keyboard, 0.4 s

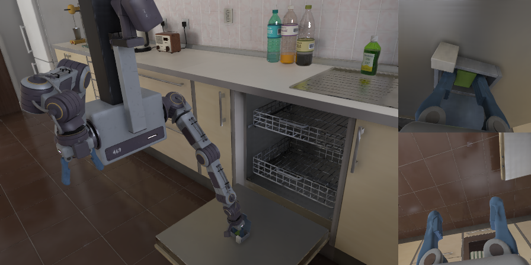R -319 388 626, 0 100 0, 73 0 68, 72. L 115 1052 1073, 17 97 16, -68 0 73, 25. Base. Camera 1316, -3 43 90, 100 7 0

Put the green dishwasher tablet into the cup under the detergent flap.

L> w1 z10
